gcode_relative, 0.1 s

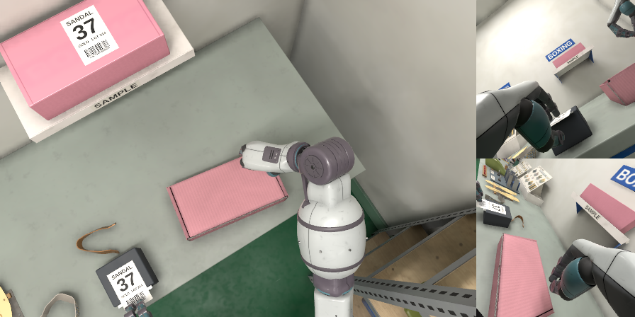R 577 -536 200, 14 -1 -99, 71 70 9, 0, tips 21 49 153, 30 64 154, 6 63 154. L 400 -104 80, 78 4 -62, -62 -3 -78, 32, tips 21 -32 153, 30 -84 155, 6 -84 154. Base. Camera 392 -375 1245, 21 -12 -97, -49 -87 0

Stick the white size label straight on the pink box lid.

T2 G91 G1 X6.0 Y0.4 Z0.1 A0.0 B0.0 C0.0 S32.1
